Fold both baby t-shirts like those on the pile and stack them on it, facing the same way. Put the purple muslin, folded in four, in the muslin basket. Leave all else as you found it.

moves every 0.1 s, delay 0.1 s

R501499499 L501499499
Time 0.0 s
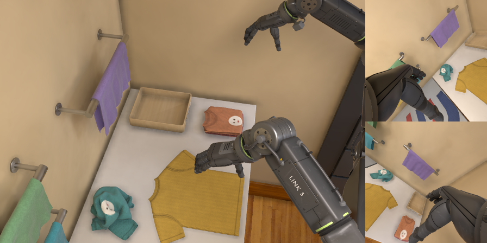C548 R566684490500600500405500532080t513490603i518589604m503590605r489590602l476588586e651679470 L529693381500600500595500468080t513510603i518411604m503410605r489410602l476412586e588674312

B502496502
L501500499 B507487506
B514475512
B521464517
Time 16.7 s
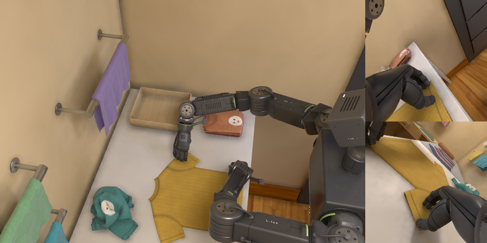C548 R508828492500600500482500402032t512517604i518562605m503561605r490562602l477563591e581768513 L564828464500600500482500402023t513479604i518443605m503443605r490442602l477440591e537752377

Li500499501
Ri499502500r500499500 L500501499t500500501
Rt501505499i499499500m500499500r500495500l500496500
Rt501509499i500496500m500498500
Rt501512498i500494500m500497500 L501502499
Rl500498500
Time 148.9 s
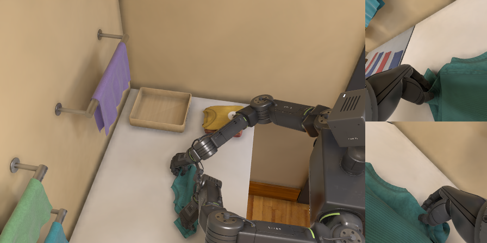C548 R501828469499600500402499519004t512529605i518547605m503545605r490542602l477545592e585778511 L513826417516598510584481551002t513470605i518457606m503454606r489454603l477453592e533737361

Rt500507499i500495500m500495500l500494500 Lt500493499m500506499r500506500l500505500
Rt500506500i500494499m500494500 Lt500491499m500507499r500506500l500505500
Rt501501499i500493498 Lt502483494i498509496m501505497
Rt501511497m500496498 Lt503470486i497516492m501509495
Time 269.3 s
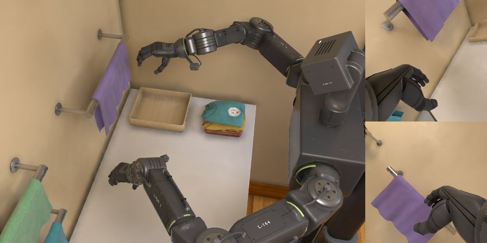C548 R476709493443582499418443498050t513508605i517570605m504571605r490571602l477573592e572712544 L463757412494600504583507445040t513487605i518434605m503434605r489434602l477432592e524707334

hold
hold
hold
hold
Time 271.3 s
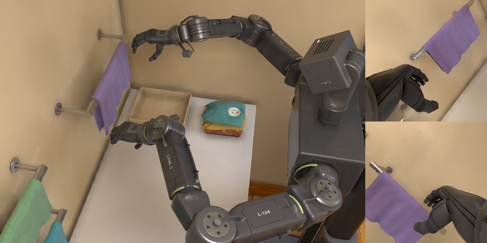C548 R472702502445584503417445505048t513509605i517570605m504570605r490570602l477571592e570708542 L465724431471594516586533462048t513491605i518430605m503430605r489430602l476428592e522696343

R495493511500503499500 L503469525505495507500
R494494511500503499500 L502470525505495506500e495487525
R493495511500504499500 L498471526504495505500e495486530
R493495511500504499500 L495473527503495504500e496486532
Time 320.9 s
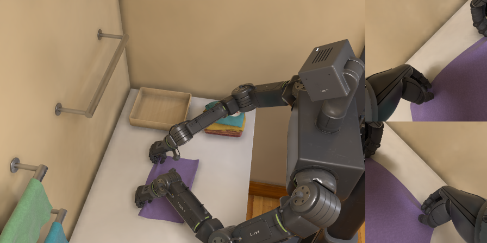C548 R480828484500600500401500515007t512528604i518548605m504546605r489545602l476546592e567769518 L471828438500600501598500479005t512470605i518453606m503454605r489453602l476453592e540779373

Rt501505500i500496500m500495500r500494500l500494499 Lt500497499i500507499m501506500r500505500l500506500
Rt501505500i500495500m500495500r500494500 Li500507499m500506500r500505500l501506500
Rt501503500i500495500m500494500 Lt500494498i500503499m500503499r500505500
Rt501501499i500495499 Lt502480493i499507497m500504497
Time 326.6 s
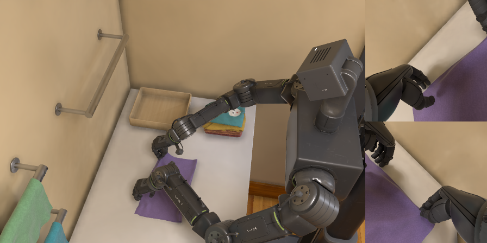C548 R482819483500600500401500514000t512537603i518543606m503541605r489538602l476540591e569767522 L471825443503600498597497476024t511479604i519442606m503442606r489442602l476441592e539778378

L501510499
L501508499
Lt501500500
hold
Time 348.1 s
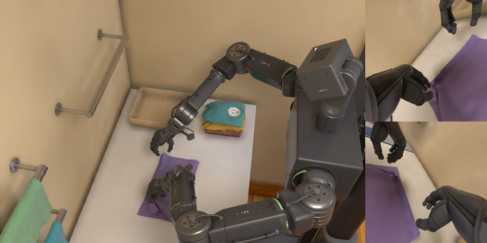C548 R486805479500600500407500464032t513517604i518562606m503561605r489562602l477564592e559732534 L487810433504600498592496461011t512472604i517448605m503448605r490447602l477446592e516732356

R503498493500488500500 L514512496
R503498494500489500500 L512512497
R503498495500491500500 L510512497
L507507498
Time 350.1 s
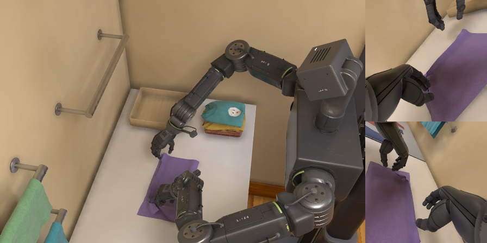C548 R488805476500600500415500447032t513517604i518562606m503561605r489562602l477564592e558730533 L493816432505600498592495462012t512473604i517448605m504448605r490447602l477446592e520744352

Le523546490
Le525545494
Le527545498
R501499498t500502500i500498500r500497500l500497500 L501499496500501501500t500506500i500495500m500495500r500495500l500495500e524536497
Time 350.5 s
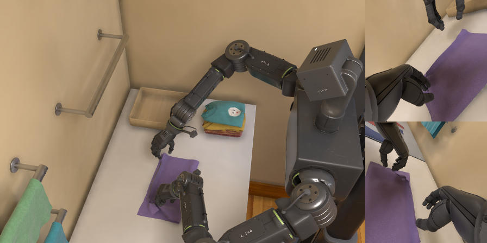C548 R488805476500600500415500447032t513517604i518562606m503561605r489562602l477564592e558730533 L493816432505600498592494461012t512473604i517448605m504448605r490447602l477446592e528760349

R500499494t500509499i500494499m500498500 L501497492500505501500t500510500i500491500m500490500r500491500l500492500e516519492
R499499489t500502500i500498500m500499500r500498500 L501495488500508501500l500492500
R497500485t501509498i500495499m500497499 L501493485501510501500l500495500
R497501482t500498500i500501500m500499500 L501492482501512501500
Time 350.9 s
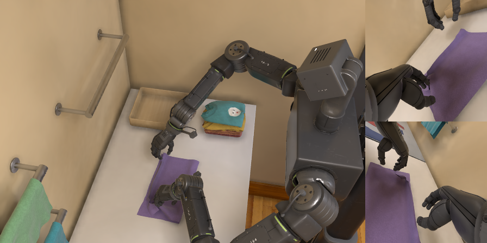C548 R487805474500600500415500447024t513522604i518558605m503560605r489559602l476561592e557730532 L493815429504600497589495456030t512482604i517439605m504439605r490439602l477438592e533764345

R497501480 L501491481501514501500
R497501478t499495501 L502491480501515501500
R496502477 L502491479501515501500
R495502476500499501500e486503484 L502492478501516501500
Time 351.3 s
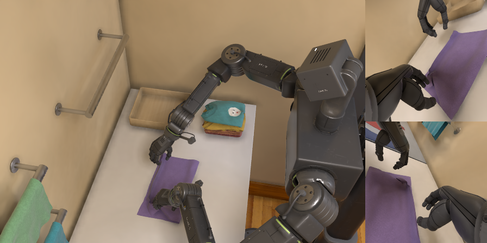C548 R486805467501600500415501447026t513520604i518558605m503559605r489559602l476561592e553732527 L493812422502600498581497441032t512483604i517439605m504438605r490438602l477437592e534759336

R495503474 L502494478501517501500
R495503473 L501495478502517501500
R495504472 L501497478502517501500
R495505471 L501498477502517501500
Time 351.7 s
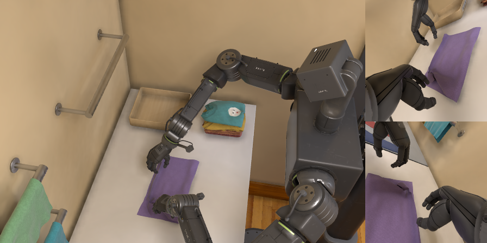C548 R483807457500600500415500447026t512520604i518559605m503559605r489559602l476561592e548734521 L493810414501600499567499426032t512483604i517439605m504438605r490438602l477437592e537753327

R495507471 L502499478501517501500
R495509471500499500500 L502500478501516500500
R495510471 L502500479501515500500e504483487
R495512471 L501500480502515501500
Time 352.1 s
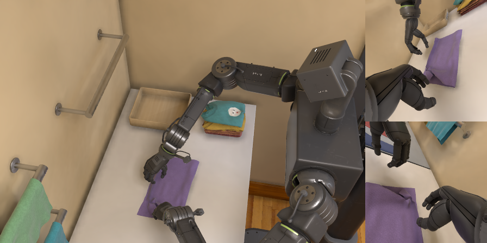C548 R481810447501600500416501446026t512520604i518559605m503559605r489559602l476561592e544737513 L494810407500600501551501414032t512483604i517439605m504438605r490438602l477437592e540747321

R495512471 L501500482502514501500
R496513472499499501500 L501500483502513501500
R496512474e492508475 L502501484501513500500
R497512476 L502501486501512500500
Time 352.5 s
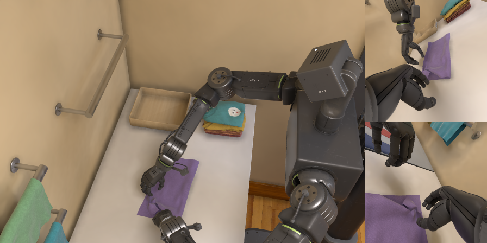C548 R479814437501600500416500445026t512520604i518559605m503559605r489559602l476561592e541741504 L494810400499600504535504407032t512483604i517439605m504438605r490438602l477437592e541744318

R497511479 L502501488501511500500
R498509483 L501501491501508500500
hold
L501500499500502500500
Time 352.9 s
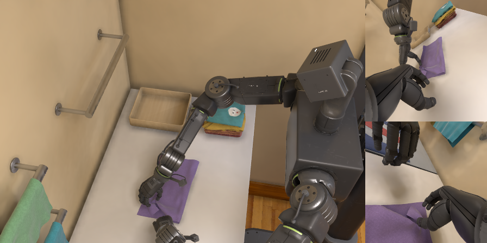C548 R478818430500600500416500445026t512520604i518559605m503559605r489559602l476561592e539744497 L494811396499600505524505403032t512483604i517439605m504438605r490438602l477437592e543743317

hold
hold
hold
R501499500
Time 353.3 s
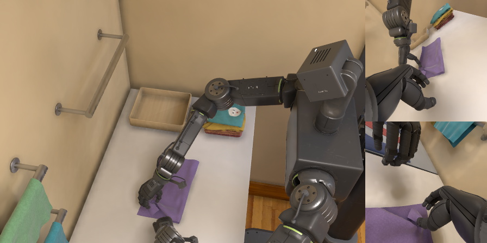C548 R478818429500600500416500445026t512520604i518559605m503559605r489559602l476561592e539744497 L494811396499600505523505403032t512483604i517439605m504438605r490438602l477437592e543743317

hold
L502499501
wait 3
R502502500
R502505500
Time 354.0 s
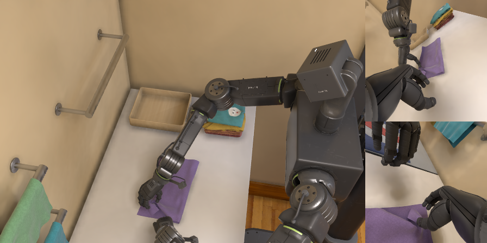C548 R478819429500600500416500445026t512520604i518559605m503559605r489559602l476561592e539744497 L494811396499600505523505403032t512483604i517439605m504438605r490438602l477437592e543743317

R501508499
R501509499
R501510499
R501511499
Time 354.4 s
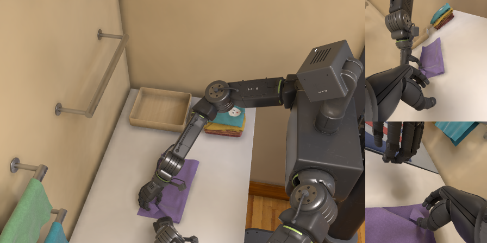C548 R478822428500600500416500445026t512520604i518559605m503559605r489559602l476561592e540746495 L494811396499600505523505403032t512483604i517439605m504438605r490438602l477437592e543743317

R501511499
R501510499
R501509499
R501508500
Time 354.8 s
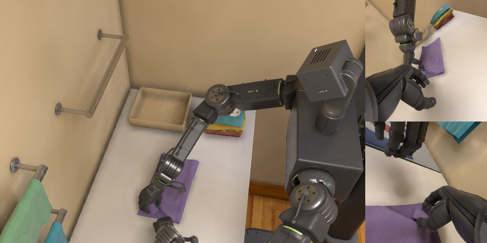C548 R478826428500600500416500445026t512520604i518559605m503559605r489559602l476561592e540749493 L494811396499600505523505403032t512483604i517439605m504438605r490438602l477437592e543743317

R501505500
hold
hold
hold
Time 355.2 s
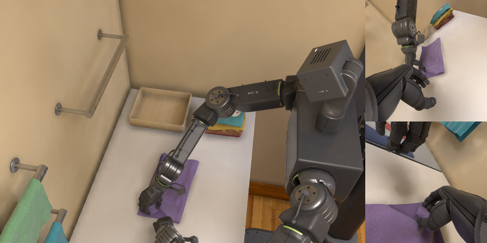C548 R478827428500600500416500445026t512520604i518559605m503559605r489559602l476561592e540750492 L494811396499600505523505403032t512483604i517439605m504438605r490438602l477437592e543743317

hold
hold
hold
R502499502
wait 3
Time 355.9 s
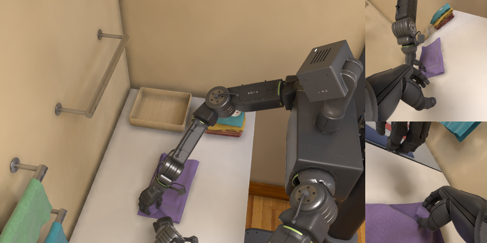C548 R478827428500600500416500445026t512520604i518559605m503559605r489559602l476561592e540750493 L494811396499600505523505403032t512483604i517439605m504438605r490438602l477437592e543743317

R501499501t500503500i500498500m500498500r500497500l500497500
Rt500505500i500496500m500495500r500495500l500495500
Ri500496500r500494500l500495500
Rt500504500i500496500m500495500r500494500l501495500
Rt500503500i500496500m500495500r500494500l501495500
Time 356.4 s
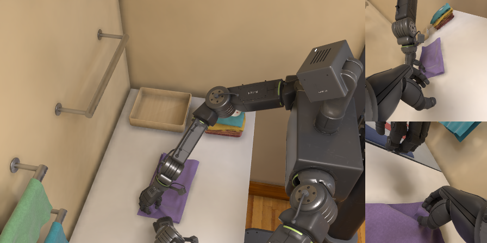C548 R478827428500600500416500445018t513524604i518555605m503555605r489554602l476556592e540750493 L494811396499600505523505403032t512483604i517439605m504438605r490438602l477437592e543743317

Rt500504500i500496500m500495500r500494500l500495500
Rt500504500i500496500m500495500r500494500l500495500
Rt500504500i500495500m500495500r500494500l500495500
Rt500504500i500495500m500495500r500494500l500495500
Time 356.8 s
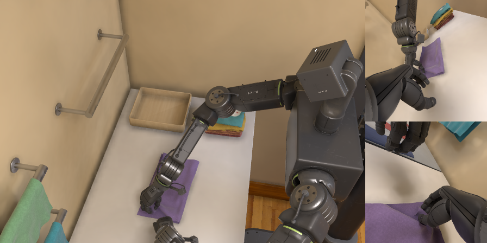C548 R478827428500600500416500445008t513529604i518550605m504549605r489546603l477550592e540750493 L494811396499600505523505403032t512483604i517439605m504438605r490438602l477437592e543743317

Rt500504500i500495500m500495500r500494500l500495500
Rt500504500i500495500m500495500r500495499l500495500
Rt500505500i500495500m500495500l500495500
Rt500505500i500494499m500494500l500496500
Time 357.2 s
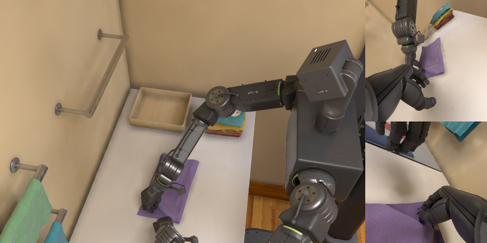C548 R478827428500600500416500445000t513532605i518545606m503543606r489539602l477543592e540750493 L494811396499600505523505403032t512483604i517439605m504438605r490438602l477437592e543743317

Rt500507499i500493498
Ri499496498m500497498
Rt501514496i499493498m500495497
Rt502520493i498491496m501493496
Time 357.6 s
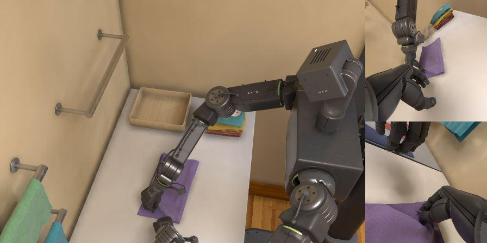C548 R478827428500600500416500445000t512532606i518542605m503541606r489539602l476540592e540750493 L494811396499600505523505403032t512483604i517439605m504438605r490438602l477437592e543743317

Rt503522492i499490496
hold
hold
hold
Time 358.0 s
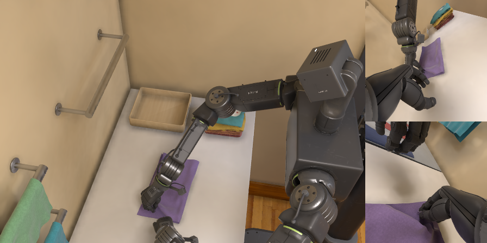C548 R478827428500600500416500445000t512533606i520541605m504542607r489539602l477540592e540750493 L494811396499600505523505403032t512483604i517439605m504438605r490438602l477437592e543743317

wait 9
R501498501
R500496500
R499494500501500500500
R499493499
R498493499
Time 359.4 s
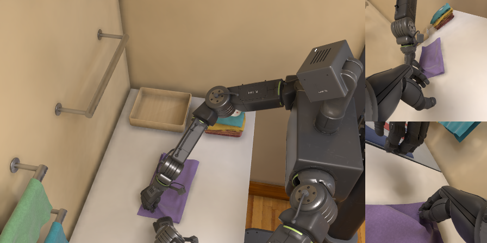C548 R477826428500600500416500445000t512533606i520541605m504542607r489539602l477540592e540749493 L494811396499600505523505403032t512483604i517439605m504438605r490438602l477437592e543743317

R498493499
R498493499
R497494499
R496495499
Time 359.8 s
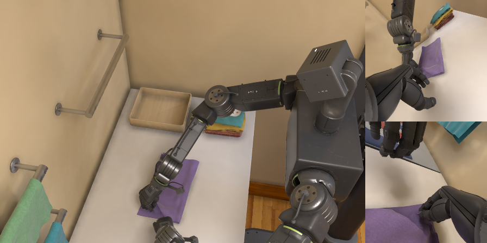C548 R476824427500600501416500445000t512533606i520541605m504542607r489539602l477540592e539748492 L494811396499600505523505403032t512483604i517439605m504438605r490438602l477437592e543743317

R495495499
R495496500
R495496499
R495497499
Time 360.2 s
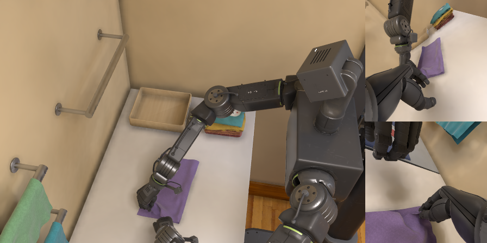C548 R474823427500600501416500445000t512533606i520541605m504542607r489539602l477540592e539747490 L494811396499600505523505403032t512483604i517439605m504438605r490438602l477437592e543743317

R495498499
R495498499
R495498500
R495498499
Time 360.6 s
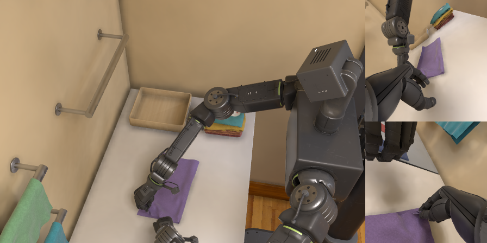C548 R471822426500600501416500445000t512533606i520541605m504542607r489539602l477540592e538747488 L494811396499600505523505403032t512483604i517439605m504438605r490438602l477437592e543743317

R495498499
R495499499
R495499500
R496499500e499498492
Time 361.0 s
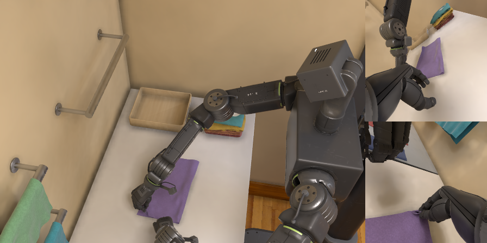C548 R469822426500600501416501445000t512533606i520541605m504542607r489539602l477540592e538747485 L494811396499600505523505403032t512483604i517439605m504438605r490438602l477437592e543743317

hold
hold
hold
hold
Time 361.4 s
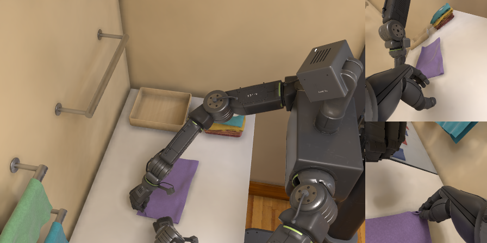C548 R468822425500600501416500445000t512533606i520541605m504542607r489539602l477540592e538746484 L494811396499600505523505403032t512483604i517439605m504438605r490438602l477437592e543743317

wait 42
R503502501
R503504502
R504507503
R504507503
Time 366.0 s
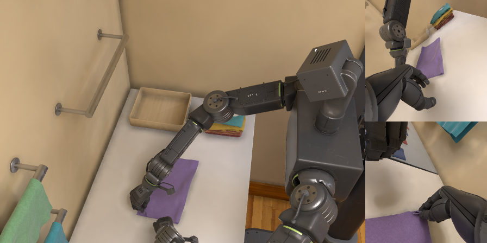C548 R468823426500600501416500445000t512533606i520541605m504542607r489539602l477540592e538747484 L494811396499600505523505403032t512483604i517439605m504438605r490438602l477437592e543743317

R504507503499500500500
R504507502
hold
hold
